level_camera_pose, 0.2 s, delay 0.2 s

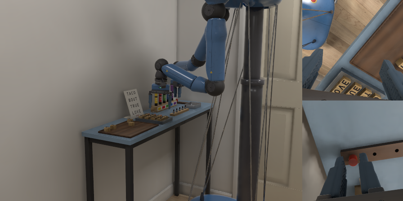R 196 476 2723, 0 100 -1, 86 0 -51, 24. L 47 401 1965, -4 100 3, -100 -4 7, 94. Base. Camera 531, 0 18 98, 100 0 0
R549619931500600499586500449024 L512600741496600503400496507094 B500500500

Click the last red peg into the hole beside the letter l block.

R549622931500600500586500449024
